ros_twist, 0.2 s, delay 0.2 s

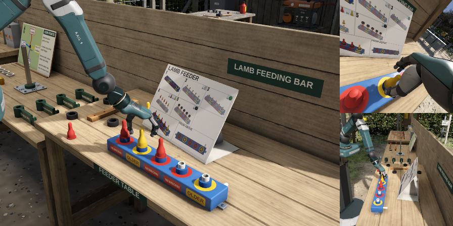R 584 -137 123, 10 16 -98, 86 -52 0, 62, tips 15 9 124, 24 85 125, 6 85 126. Base. Camera 168 -1169 698, 42 81 -41, 89 -45 1

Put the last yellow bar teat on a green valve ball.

twist: {linear: {x: 0.074, y: 0.222, z: 0.074}, angular: {x: -0.11, y: 0.00, z: 0.56}}
gripper: {position: 0.065}
thumb: {thumb_x: 0.000, thumb_y: 0.000, thumb_z: 0.000}
index: {index_x: 0.000, index_y: 0.000, index_z: 0.000}
middle: {middle_x: 0.000, middle_y: 0.000, middle_z: 0.000}
cmd_vel: {linear: {x: 0.000, y: 0.000}, angular: {z: 0.00}}
